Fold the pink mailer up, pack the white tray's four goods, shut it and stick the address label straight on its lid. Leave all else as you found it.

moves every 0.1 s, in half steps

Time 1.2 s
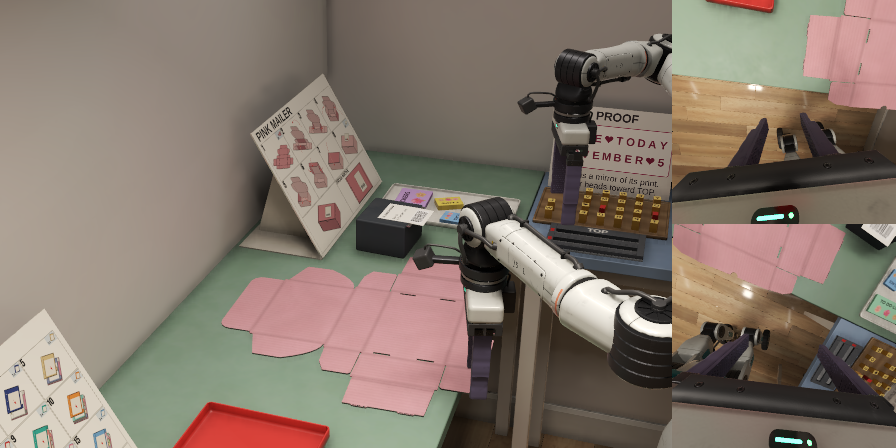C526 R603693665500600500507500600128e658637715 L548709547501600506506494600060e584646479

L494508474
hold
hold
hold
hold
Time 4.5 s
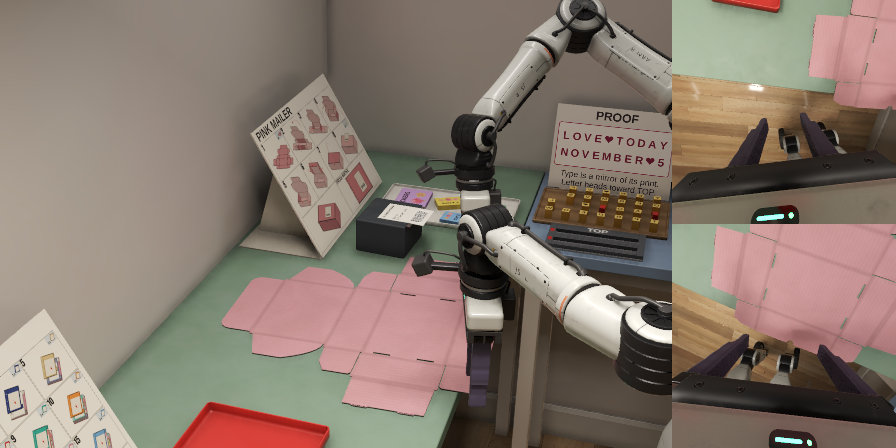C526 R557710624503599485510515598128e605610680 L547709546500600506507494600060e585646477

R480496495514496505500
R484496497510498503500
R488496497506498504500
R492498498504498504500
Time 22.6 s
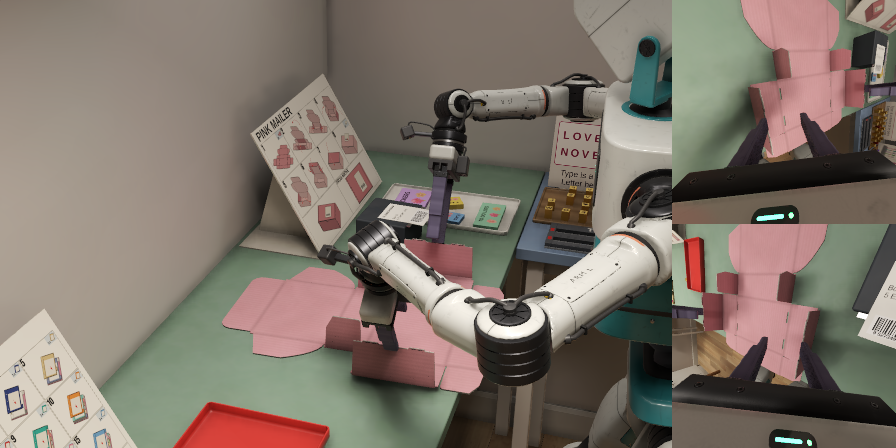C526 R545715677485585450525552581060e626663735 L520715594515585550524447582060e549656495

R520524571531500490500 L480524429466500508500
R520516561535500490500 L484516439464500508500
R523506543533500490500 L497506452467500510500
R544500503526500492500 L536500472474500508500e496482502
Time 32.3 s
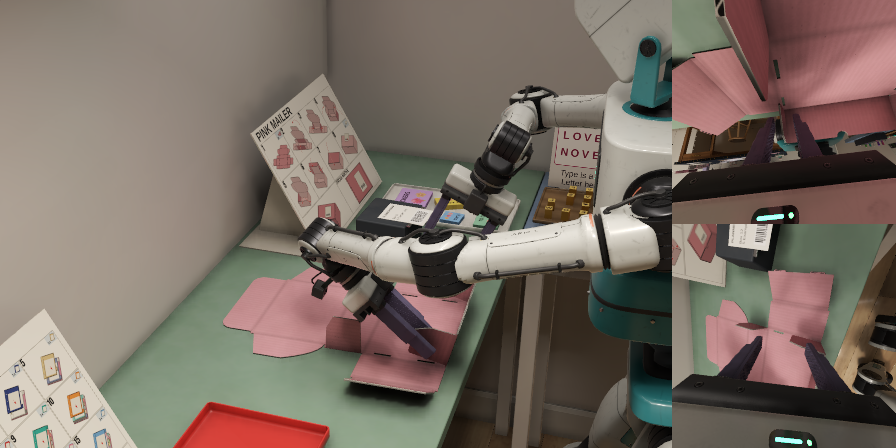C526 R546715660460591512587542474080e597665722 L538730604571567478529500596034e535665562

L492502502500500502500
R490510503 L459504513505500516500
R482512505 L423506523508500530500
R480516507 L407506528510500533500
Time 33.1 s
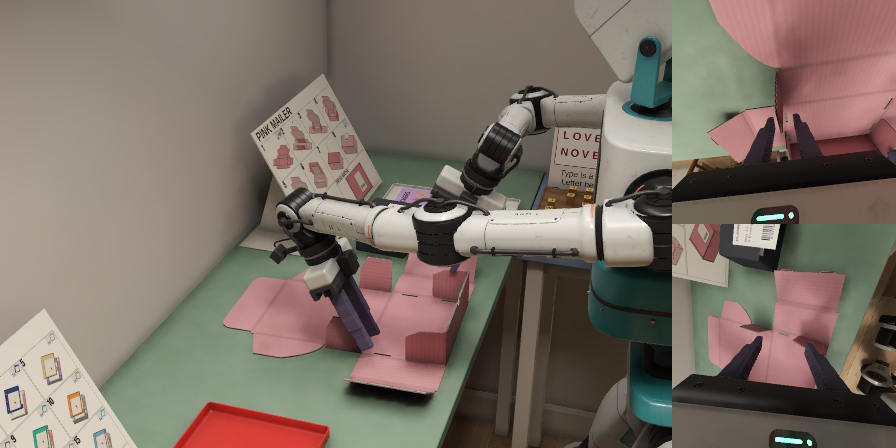C526 R542717661460591512587542474079e597665722 L509731613542590487529500596034e536658573

L409504527510500535500
R502510500 L443502517507500522500
L478502507
hold
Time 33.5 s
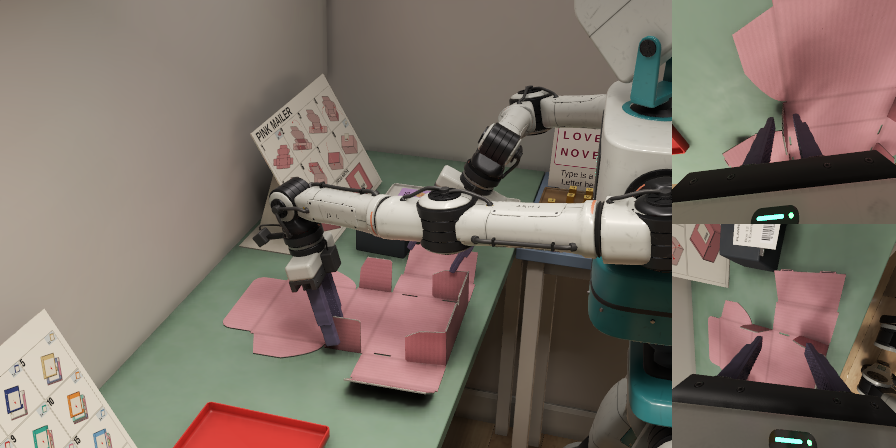C526 R542717661459591512587542474079e597665722 L496732616527596492529500596034e538656578

hold
L502502504500500500484
L504502506
L504500504500502500500
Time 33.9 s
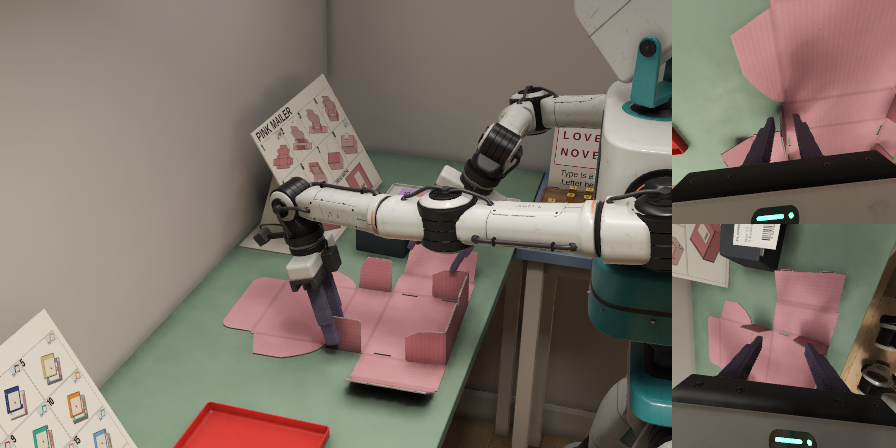C526 R542717661459591512587542474079e597665722 L497732617527596492529500596034e538656578

hold
hold
L500502500500500500482
hold
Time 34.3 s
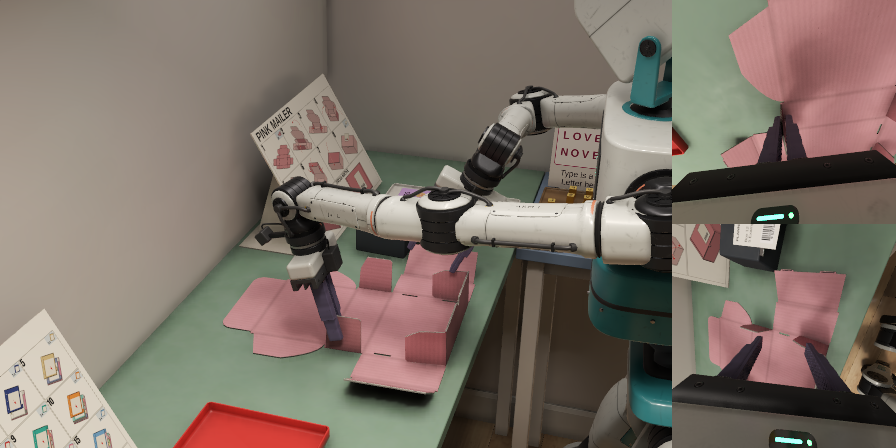C526 R542717661459591512587542474079e597665722 L497732617526596492530500595003e538656577

L500502502
hold
L498500502
L496500502500500508500e484488461
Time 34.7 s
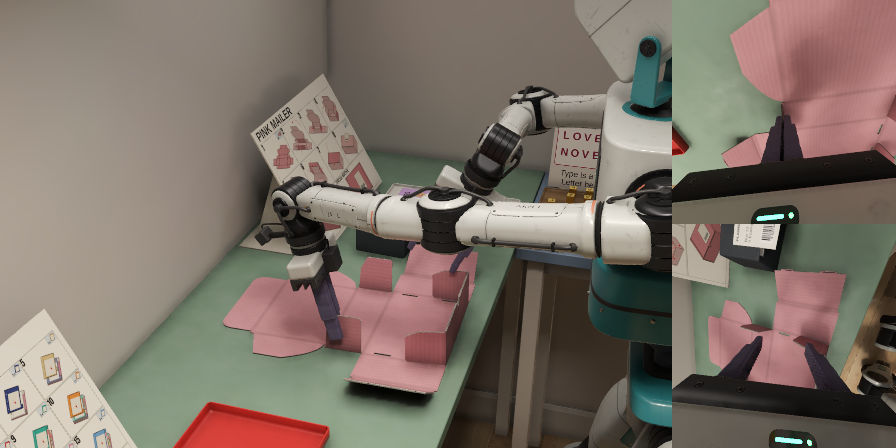C526 R542717661459591512587542474079e597665722 L497732617526596492530500595002e538656578

L502496500503498514500e469478412
L506494496507498516500
L506494498507500518500
L506492498508500526500
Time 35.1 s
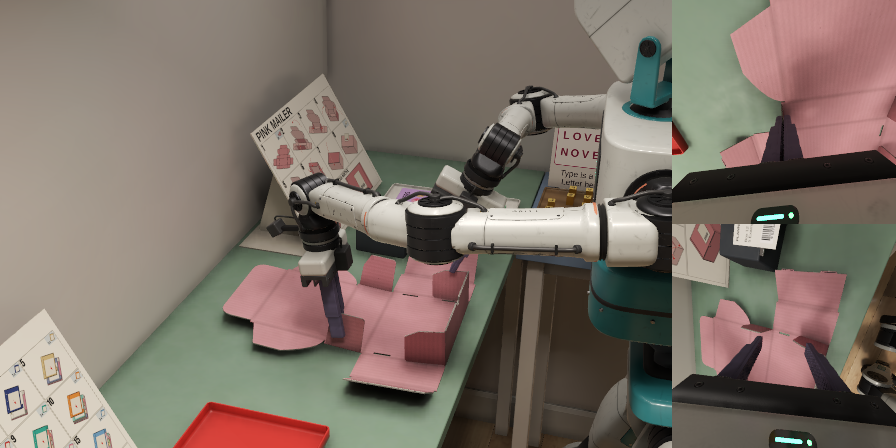C526 R542717661459591512587542474079e597665722 L498730617514599495530501595002e532652560

L508490498510500531500
L510490495512500533500
L512490495510500533500
L512492497510500533500
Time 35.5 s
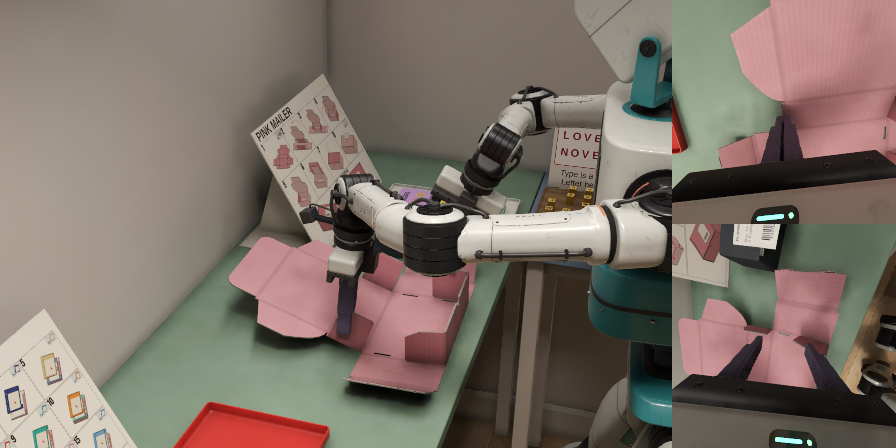C526 R542717661459591512587542474079e597665722 L500728616489599503529501596002e530647544

R502510500500500500504 L512492497510500533500e503478456
L514494497510500533500
R500510502500502498507 L514494497510500533500
R502510502500502496500 L516496495510502533500
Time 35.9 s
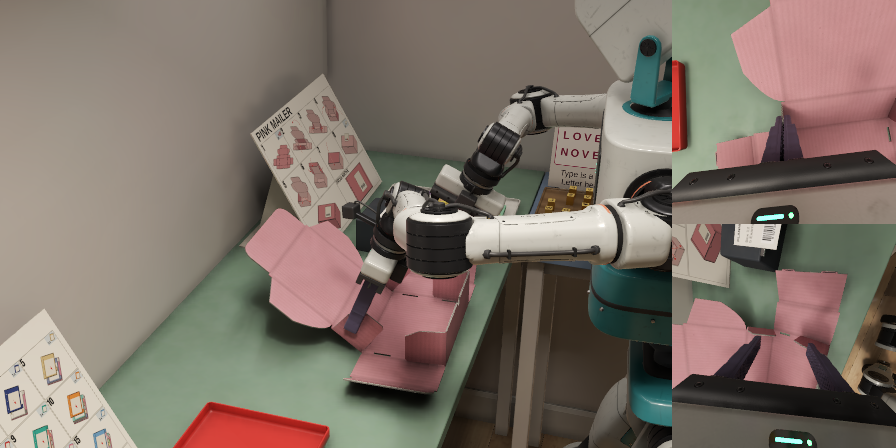C526 R542717661460591512587542473085e597665722 L503726615462592511529501596002e531644536

R502512500500500496504 L516496495510502533500
R502510500 L516498497510500533500
R502512502500500498500e502506500 L514500497510502533500e500518498
Re502504500 L514500497510502533500e500522502
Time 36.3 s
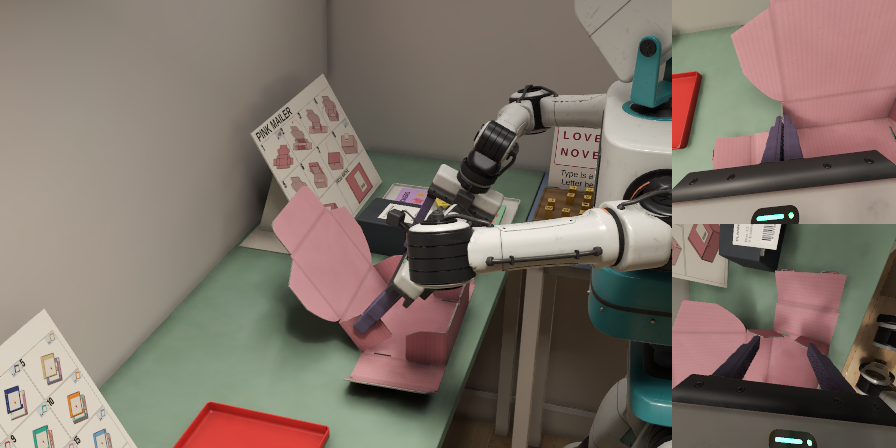C526 R541717661461592512588540473088e597665722 L507725614440578518529501596002e531647534

R502512502500500496500 L514502497510502533500e500532508
R500518502497500484500 L514502497510500533500e501540514
R498524502492500472500 L514504497510500533500e501542520
R498528502490500467500 L514506497510502533500
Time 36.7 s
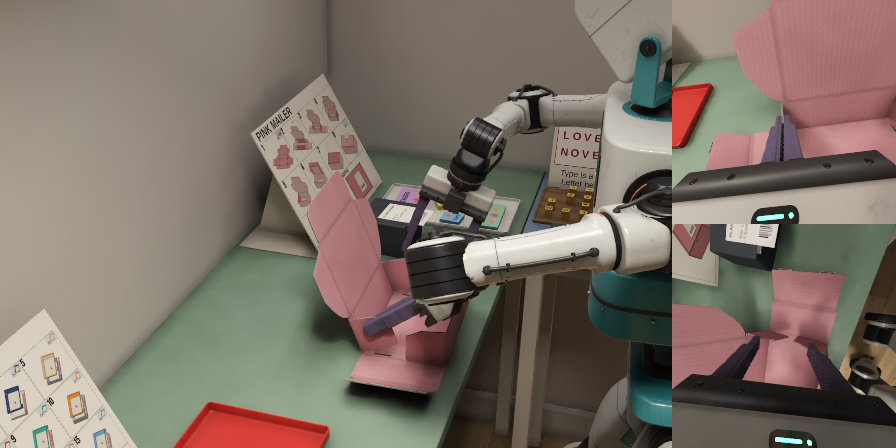C526 R541718662472596509591529471088e595664721 L510725613422558523529500596002e531655537

R500528502490498465500 L514506497510502531528
R502526500492498468500 L508504500505502518500
R502522500493500476493
R504518500495500486500 L500502502500500500500
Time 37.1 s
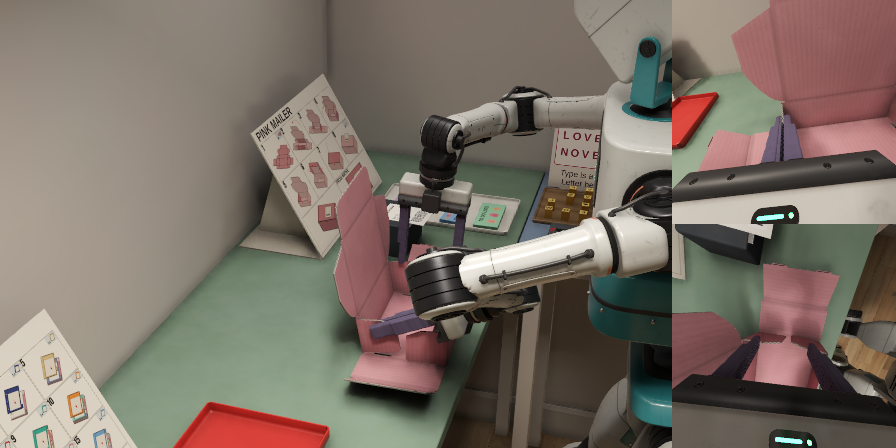C526 R540721662496600501595504470089e591664718 L512726612414544526530500596002e532662540

R506516500500500496486 L500494502
R508516500500500496500 L502458500e496474498
R506512500500500494496 L504426496500500496500e493450484
R508512500500500494500 L503442484497502484500e497444456
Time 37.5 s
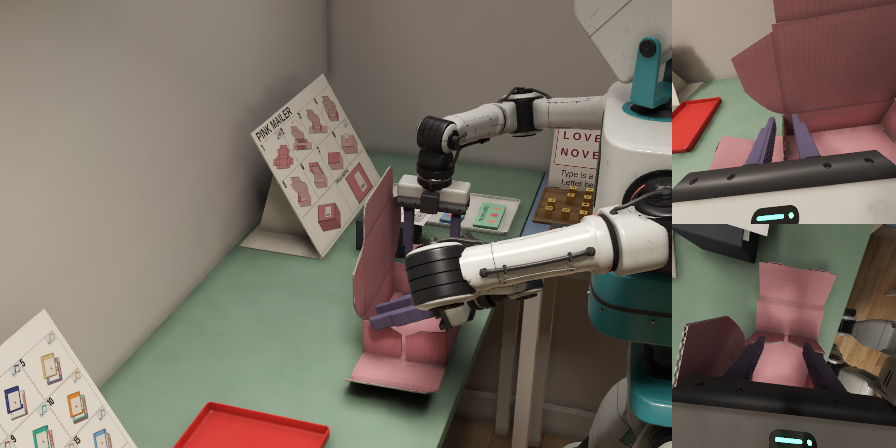C526 R541722661499600500596501470071e591665717 L513717612415545527529500596030e531656538

R506512500500500494500 L498474470496504472492e506444428
L497496458498504466500e517450413
L497508452498504466484e524456404
Re500504498 L497514448496504466500e533460408
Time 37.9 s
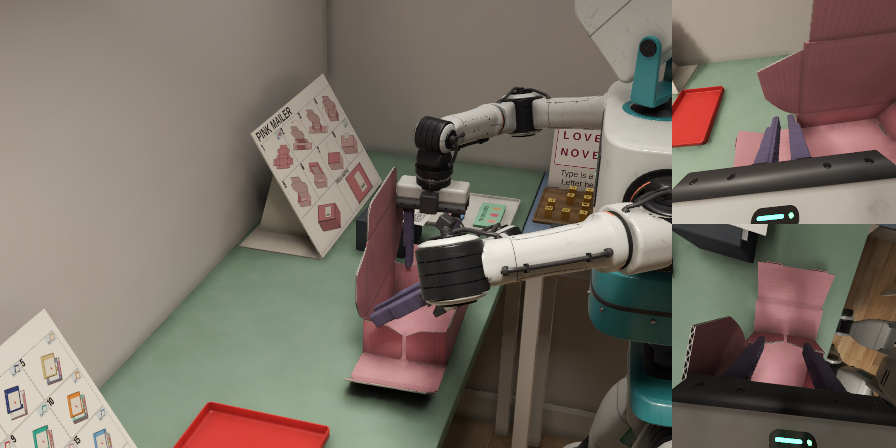C526 R542722661500600500596500470071e591665717 L513715604428564527532495595014e534645520

L499514448496504464494e539464414
L499514450498504464500e543470419
L499514450498504466494e544474429
L499514448496504466500e541474443
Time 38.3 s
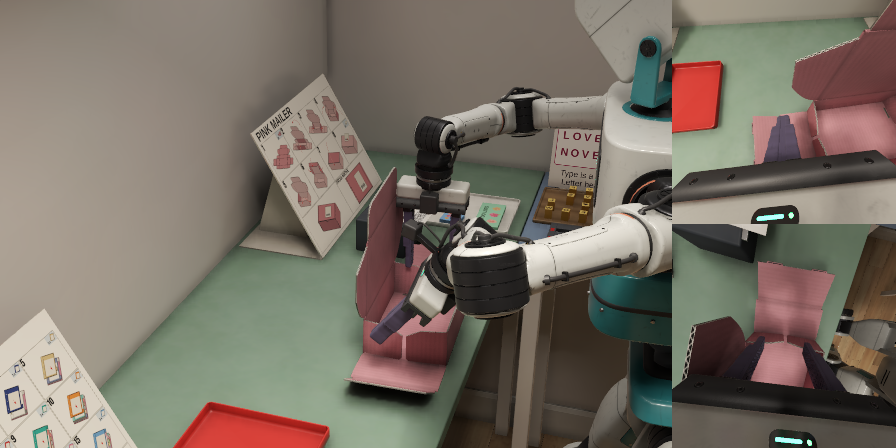C526 R542722661500600500596500470071e591665717 L513718592448581528533489594000e543638502

L499512448496504464500
L499510448498504464500
L501510448498504464500
L501512448496506464500
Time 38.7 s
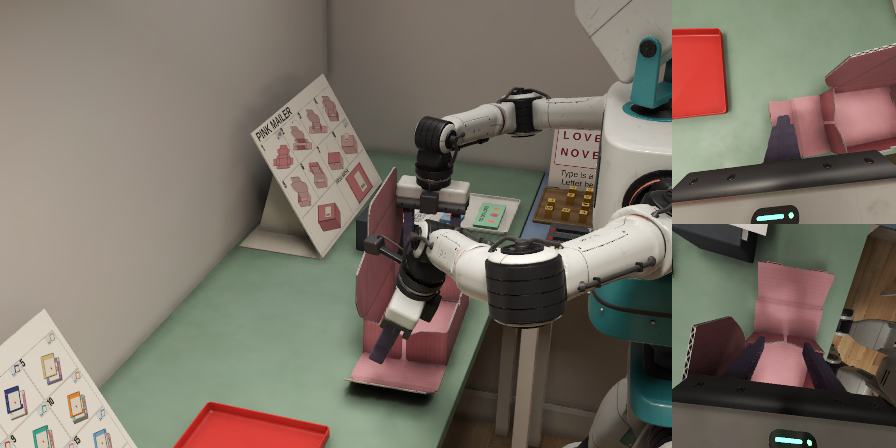C526 R542722661500600500596500470071e591665717 L512720580472592527532482593000e551635493

L503514450496506464500
L505526458496504464500
L506540470496504466500
L507556486498504472500e475514524
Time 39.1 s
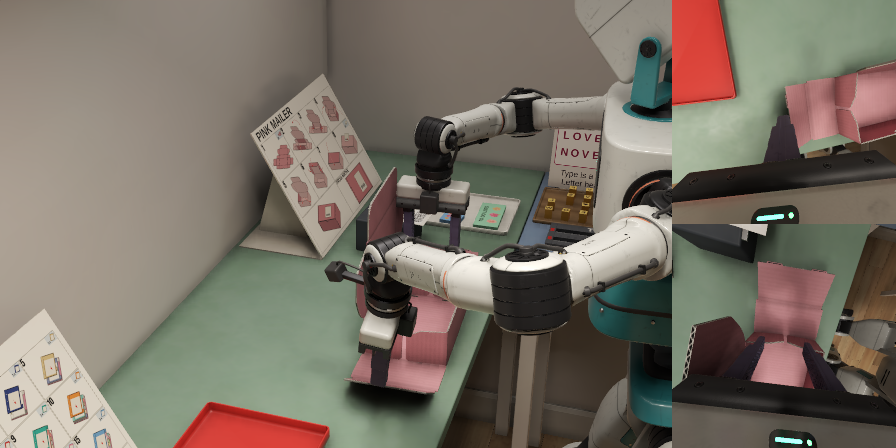C526 R542722661500600500596500470071e591665717 L513725571499597526529476593000e551637493

L506566498499504480500e472516530
L504546502
hold
hold
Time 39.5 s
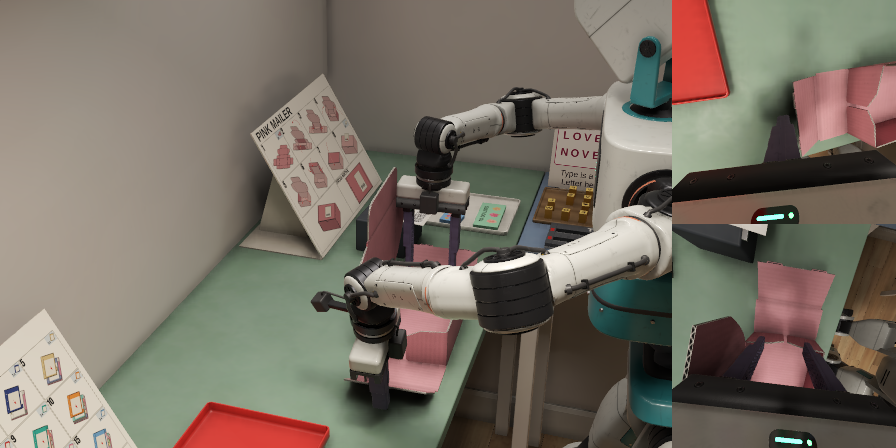C526 R542722661500600500596500470071e591665717 L514734571508597525529474592000e547639497

hold
L503498520514500495500
L506492538527500490536
L508484540533500490500
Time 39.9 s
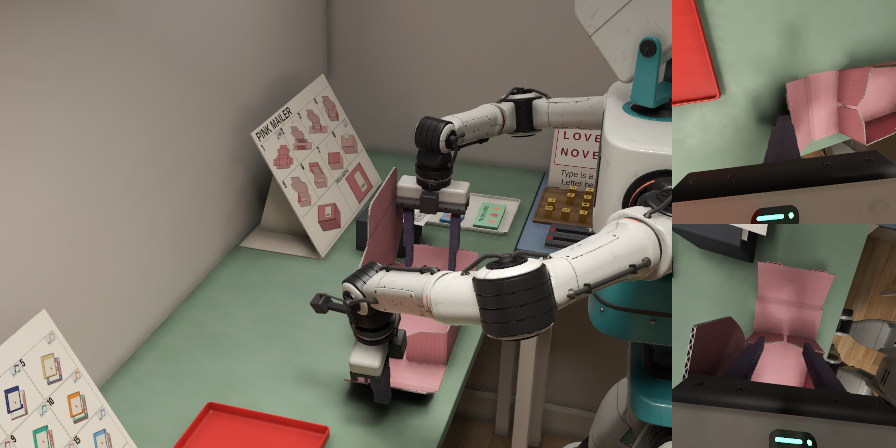C526 R542722661500600500596500470071e591665717 L515733575511593534528464589000e548642495

L508474536533500490500
L508468532528500492500
L508468528522500495540
L505480518512500495538
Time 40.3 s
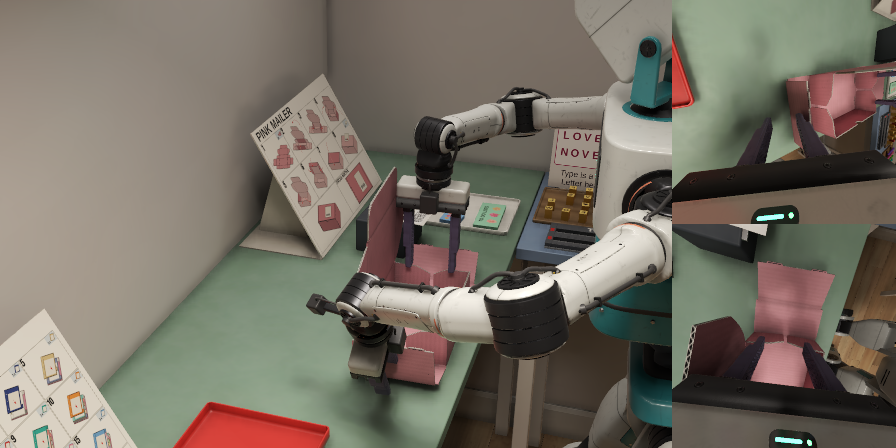C526 R542722661500600500596500470071e591665717 L517727581516583553525444579052e551645492

L500494508504500498500
hold
L500498504
L505488524
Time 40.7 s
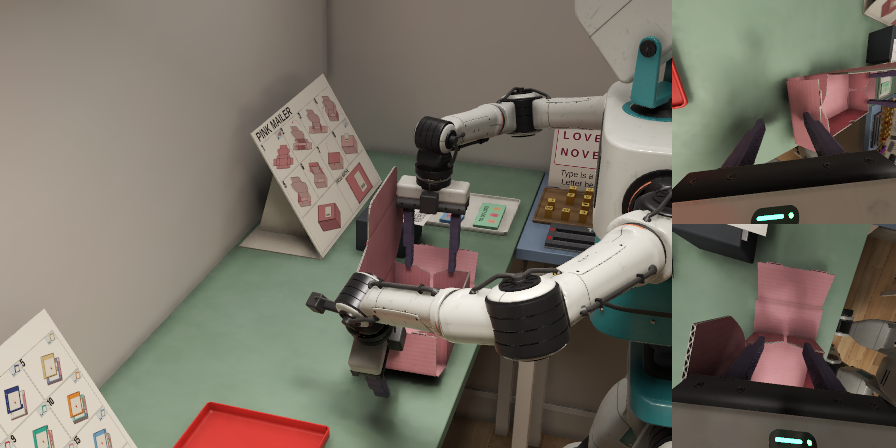C526 R542722661500600500595500470071e591665717 L517725582517582555524443578072e551645492

L513478543e485486517
L515480555e479484523
L518486559e477488525
L518494561e476494530
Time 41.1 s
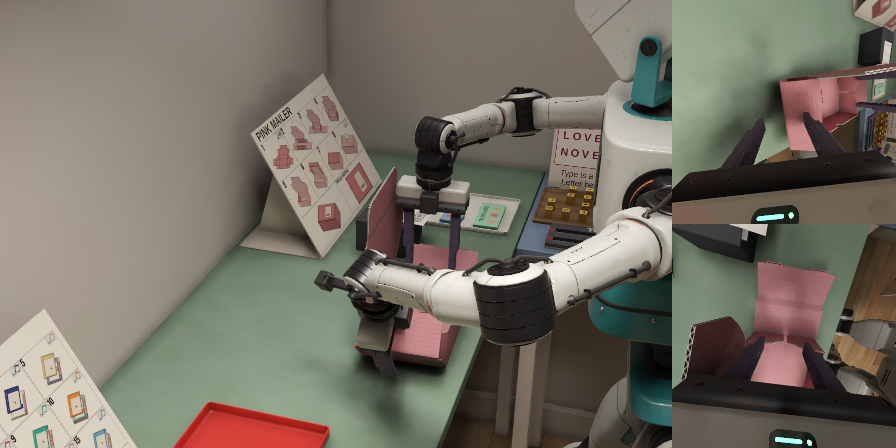C526 R542722661500600500595500470071e591664717 L521721593517582555524443578072e547642496

L518498561500500500496e474494534
L518502559498500500500e472490540
L515506557494502500492
L515510551484502503500
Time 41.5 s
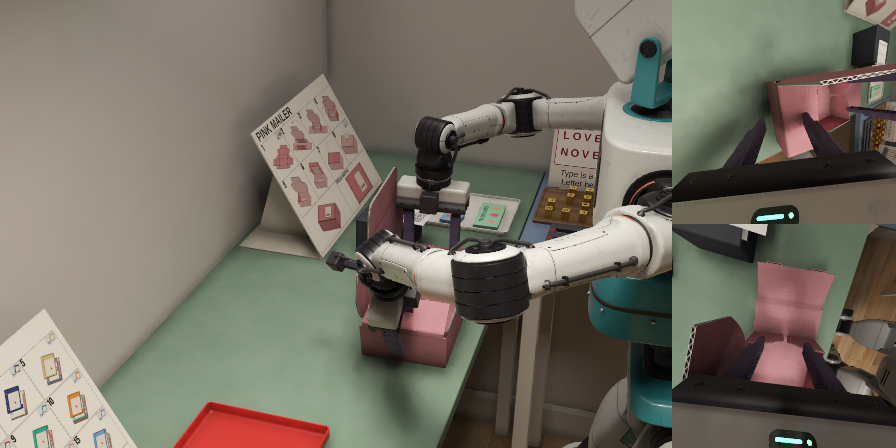C526 R542722661500600500595500470071e591665717 L525721606517583553525444579064e541640505

L513512541474500508500
L508516528469500510500
L503516518467500510500
L501518510465500510500
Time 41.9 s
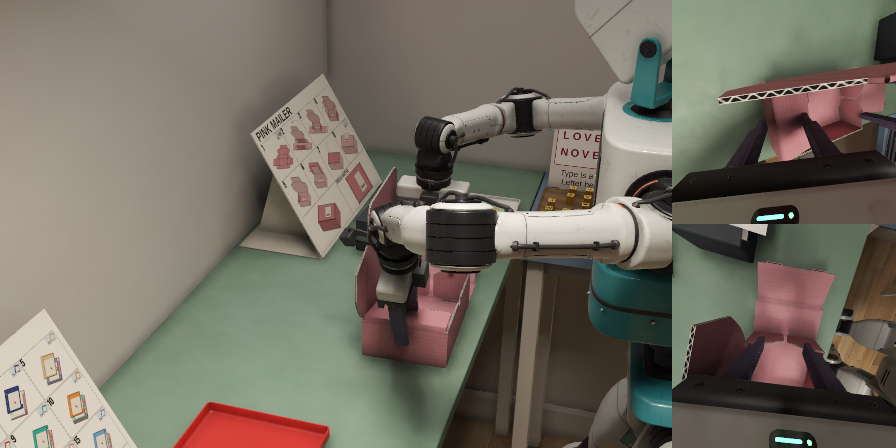C526 R542722661500600500595500470071e591665717 L527724613510594534528465589064e535632523

L500522506463500510495e484466595
L500526502465500510500e490470597
L498532494467500510473
L493540482472500508500
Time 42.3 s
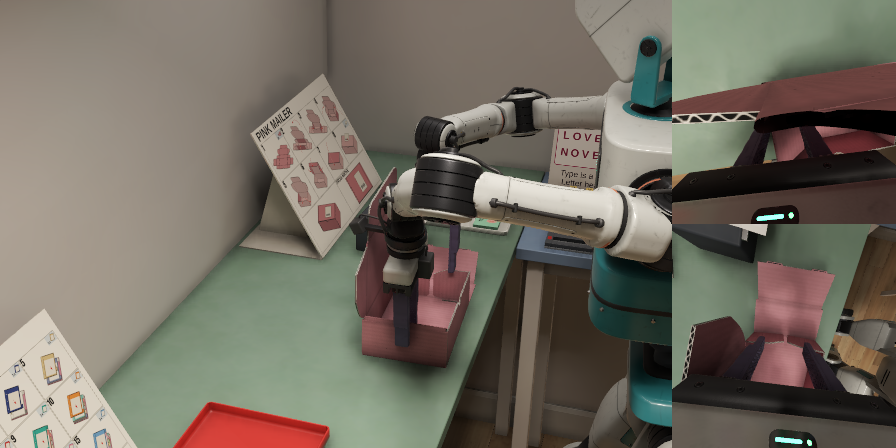C526 R542722661500600500595500470071e591665717 L527729612502600506529493595040e532626542

L495546480480500505490
L495534478486500505486
L495516482490500503482
L495506486492502500500
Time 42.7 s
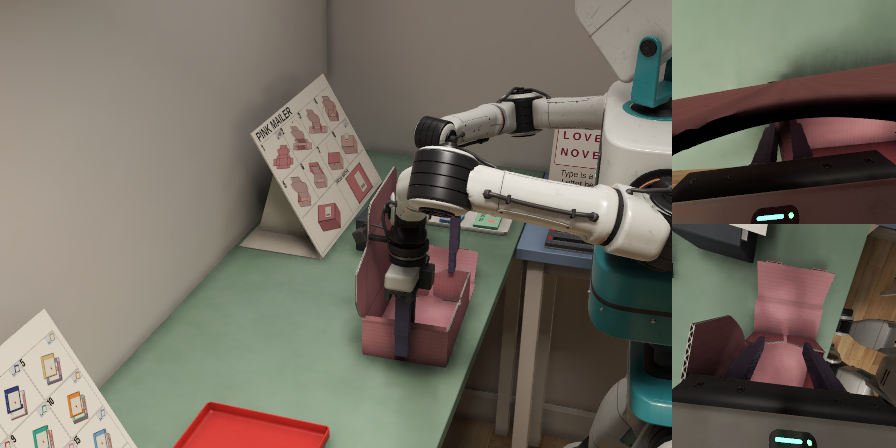C526 R542722661500600500595500470071e591665717 L525735609498600496529505595016e532627549

L498502494494502500492
L500500496494500500500
L500500498
hold
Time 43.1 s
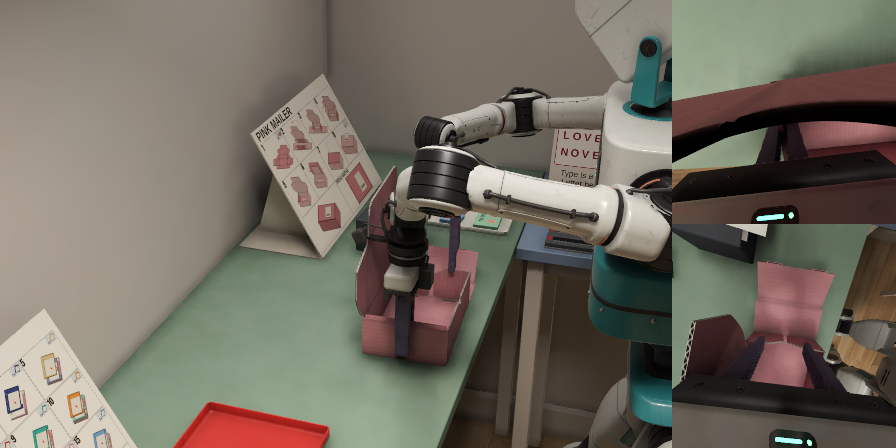C526 R542722662500600500595500470071e591665717 L525734608498600495529505595011e532627549

hold
hold
hold
hold
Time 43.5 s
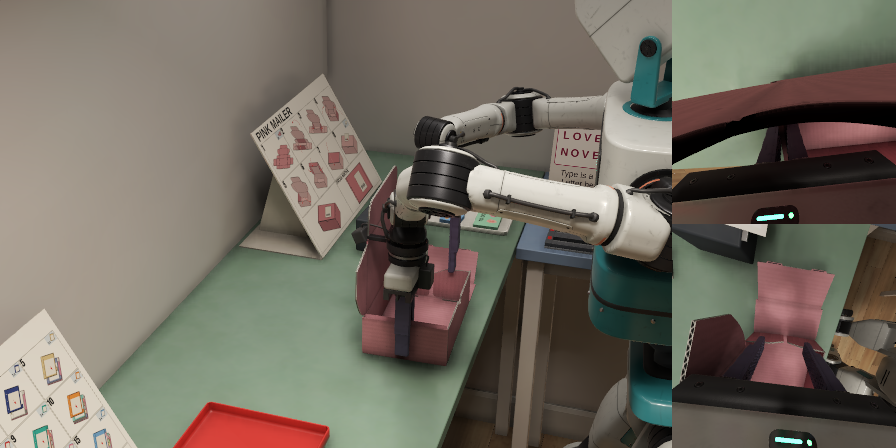C526 R542722662500600500595500470071e591665717 L525734608498600495529505595010e532627549

hold
hold
hold
R502486500
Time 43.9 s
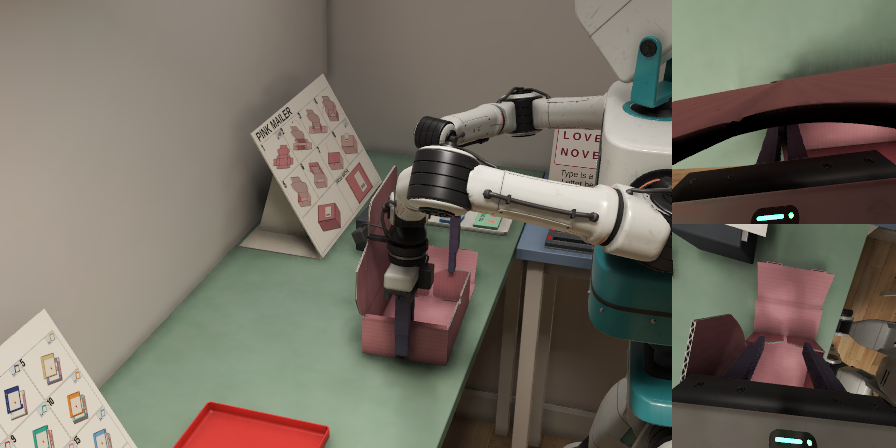C526 R542722662500600500595500470071e591665717 L525734608498600495529505595010e532627549

R502464498498498500500
R499456488495490510500
R499466478493482518500
R498480470493478522500
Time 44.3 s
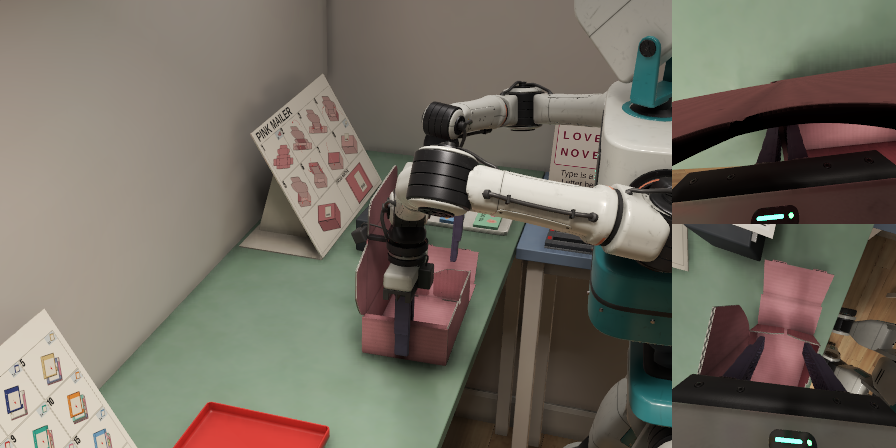C526 R542714659493600497597506477071e592662719 L525734609498600495530505595010e532627549

R498492464493476524495
R498498462492476527500
R498500462492476527485
R498500462491476525500
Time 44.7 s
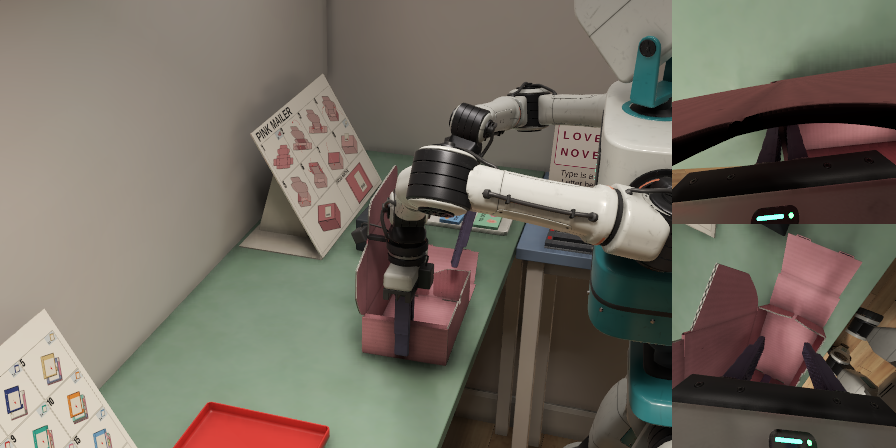C526 R541713651475596489597525494061e596664721 L525734609498600495530505595010e532627549

R500500460491474525486
R500498462492474527500
R500498462492476527489
R502498460491476525500
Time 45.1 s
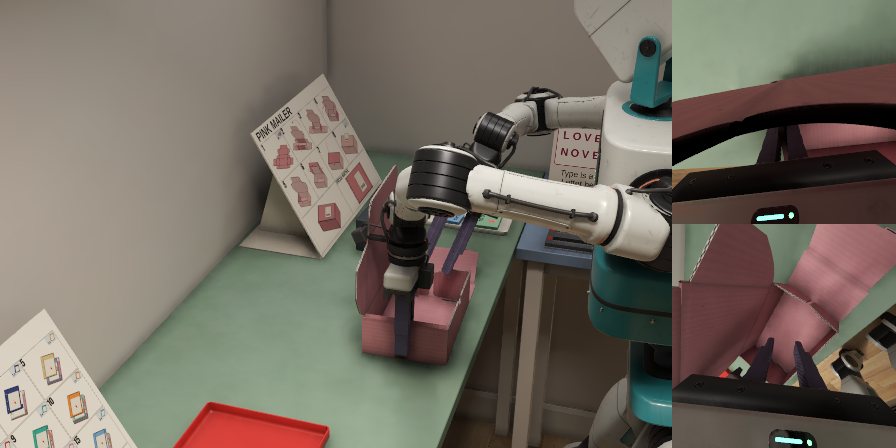C526 R541712642459589478589544510036e601667724 L525734609498600495530505595010e532627549

R502498460491476525490
R502498460492476527500
R502498462492476527490
R502496462491476525500
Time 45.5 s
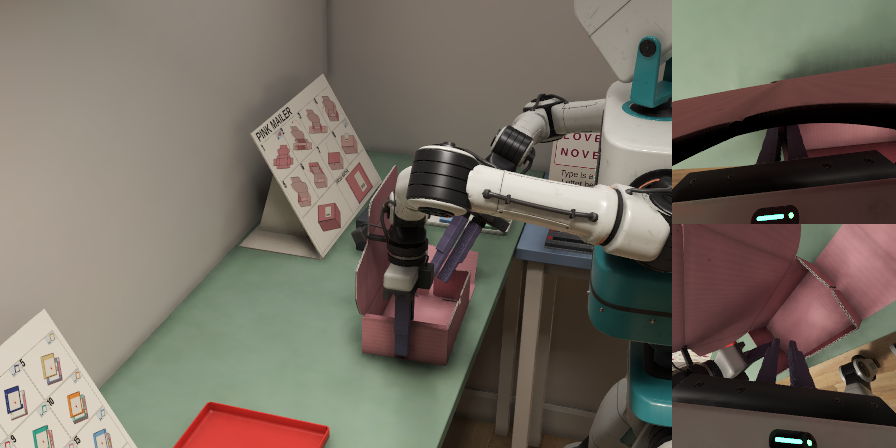C526 R541712633448577464576561523016e606671725 L525734609498600495530505595010e532627549

R502496460491476525492
R504498460492476527500
R502498460492476527494
R502498460492476527500
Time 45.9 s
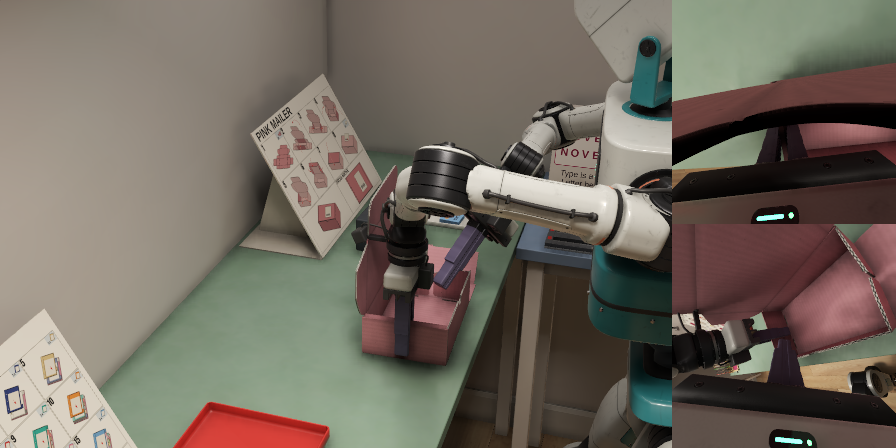C526 R542711624442564450557576531000e612675726 L525734609498600495530505595010e532627549

R500498460492474527500
R498498462491474525500
R491500458491478523500
R474510441495486516500
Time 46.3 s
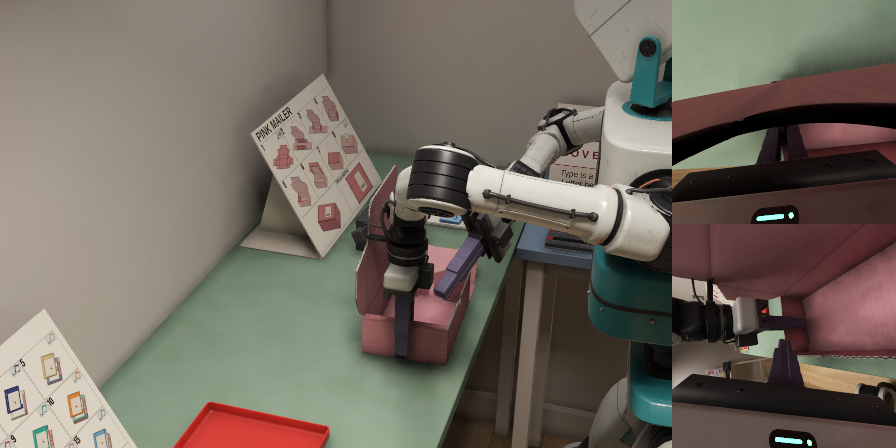C526 R541711615441549435534587535000e615679726 L525734609498600495530505595010e532627549

R464520430
R473528452e464534460 L500508498
R491530485e493518484 L500514498
R500526502e512514497 L502516498
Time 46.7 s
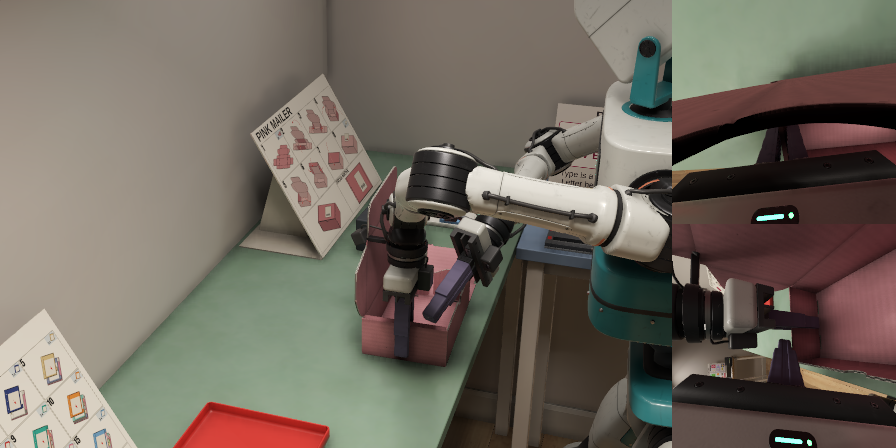C526 R536716605442547434531588536000e607686718 L525735609498600495530505595011e532628549

R502522504e516514499 L502516498494500500505
R500520506e516514499 L502522498
R500526508e516516499 L502524498e497520514
R501530510e516514499 L502528496e499526510
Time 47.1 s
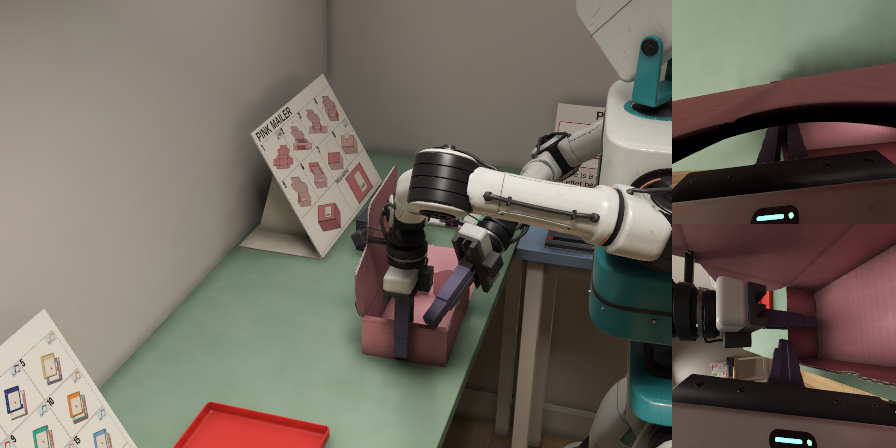C526 R536718605441545433529589534000e611689717 L525735609498600496530505595011e532629548

R503532512e514512499 L502530496e497528512
R503534512e512510499 L502528496e497522516
R503536514e510510499 L502528496492500500517e497516520
Re506506500 Le499514520
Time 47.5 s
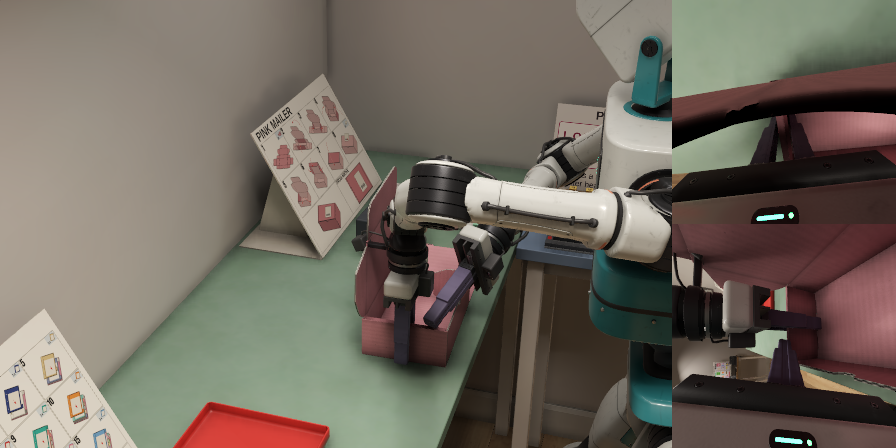C526 R536718606440543432527590533000e614692717 L525738608498600494530506595027e531632548

hold
hold
R503534512 L500510504
R500522508 L500490504
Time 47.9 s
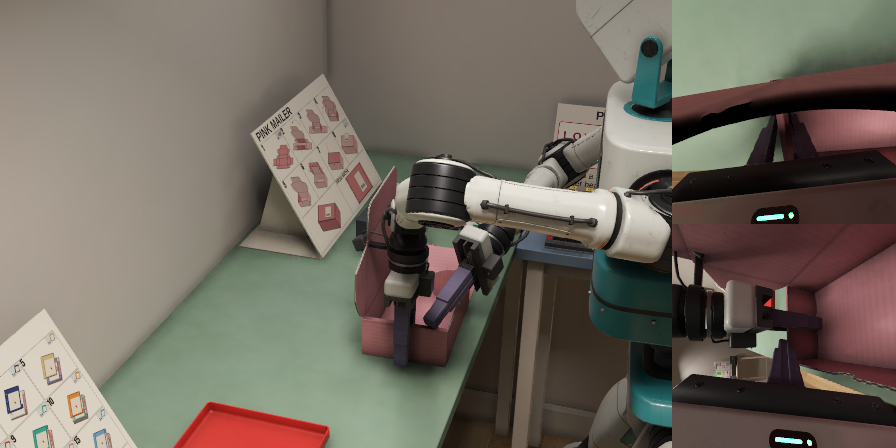C526 R536718606440542432527591532000e614692716 L525738608498600493530508595027e531631549

R500510506 L500468504
R500508504 L498468502
hold
hold
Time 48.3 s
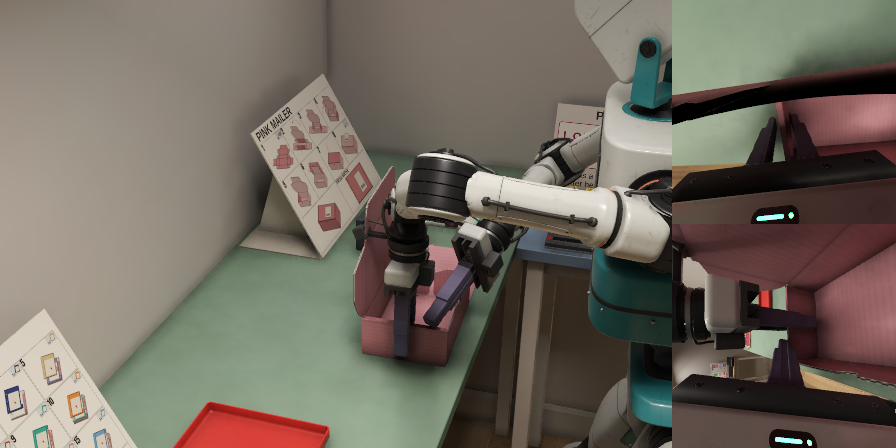C526 R536718606441545433530589534000e612692716 L525733608498600493530508595028e532629548

hold
L500474500
L500448502500500500488
R500510504502500498500 L500430506502500500500e509462485
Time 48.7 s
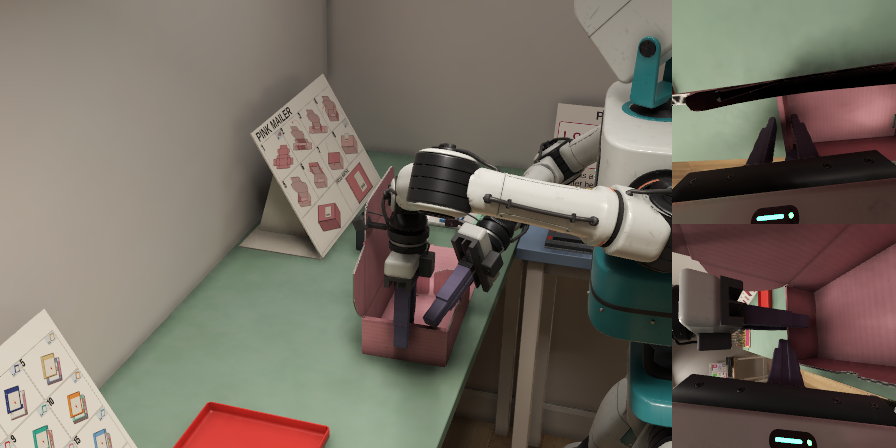C526 R536718606441546433530589535000e612692716 L525727608498600493530508595028e532626546

L502428508504500498500e511460483
L502454504
L500486502
hold
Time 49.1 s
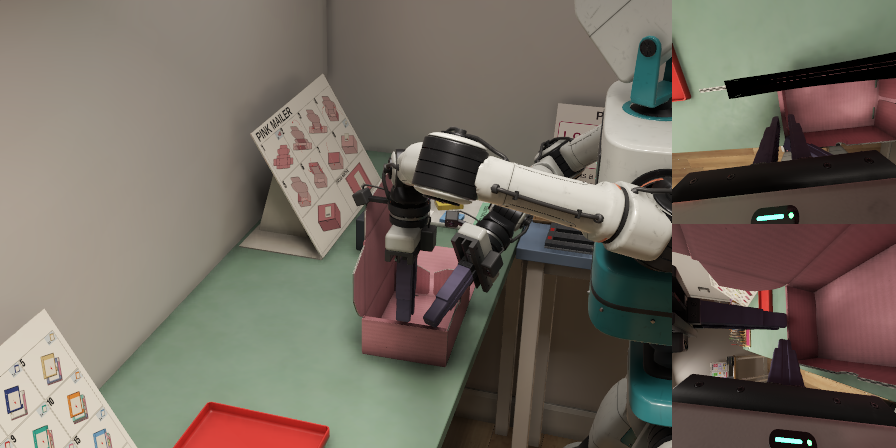C526 R536718606441545433530589534000e612691716 L526717609498600495530506595016e534621544

L500502500500500500484
hold
L498502500
L498510502
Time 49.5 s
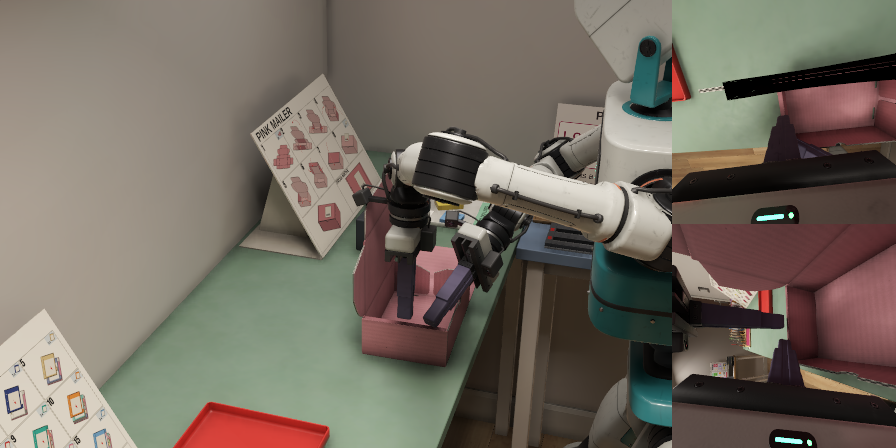C526 R536718606441545433530589534000e612691716 L526717609498600495530506595000e534621544

R500508504 L500520504
R500498506 L502526504
R500488506 L502526504
R500476504 L502528504
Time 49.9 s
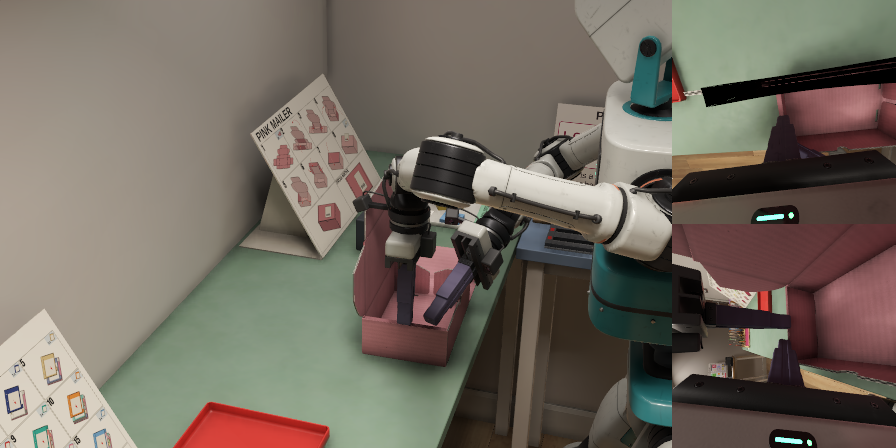C526 R536717606442546433531589535000e612690717 L526720610498600494530506595000e533622545

R502472508 L502538506
R514476531504500498500 L502538504
R527482552508498496500
R525490555515494491500 L500528502
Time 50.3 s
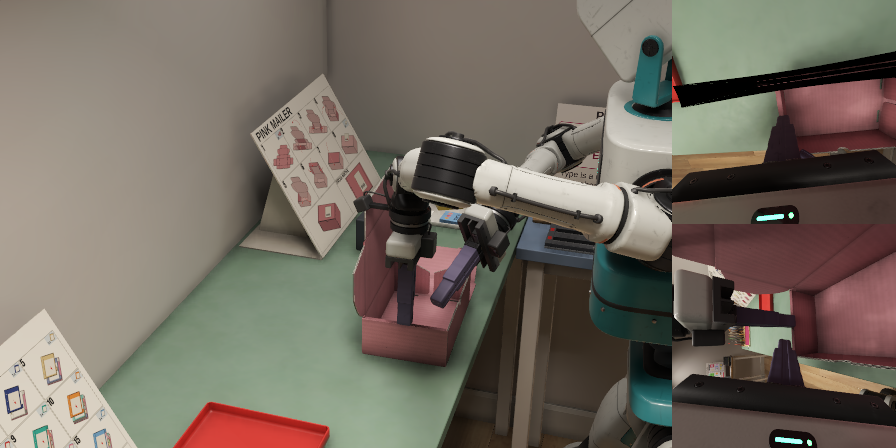C526 R540711612443549435531587538000e614684722 L526720610497600494530507595000e533623546

R515498545523490487500 L500518502
R508498540527488484500 L500516502
R506498540527488482510
R502498540527488482507
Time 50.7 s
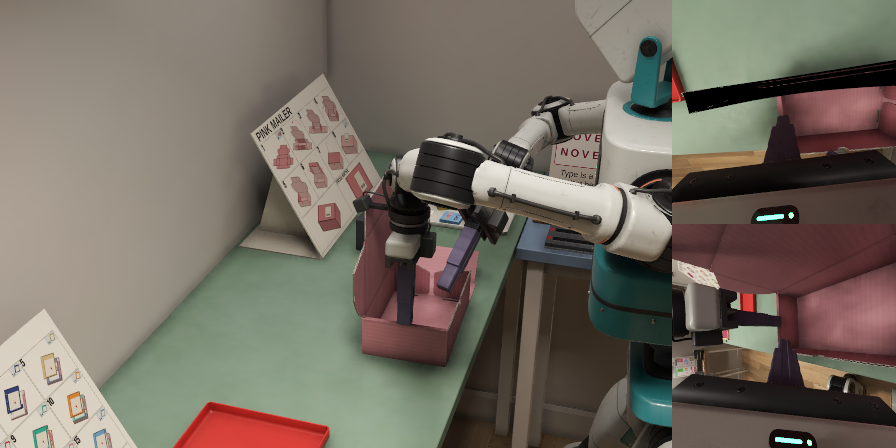C526 R543710622454567442537574556000e610671727 L526720610498600494530506595000e533623546

R499498542529490484510
R497498542529490484500
R496496540527488484517e466454494
R495496542527488484500
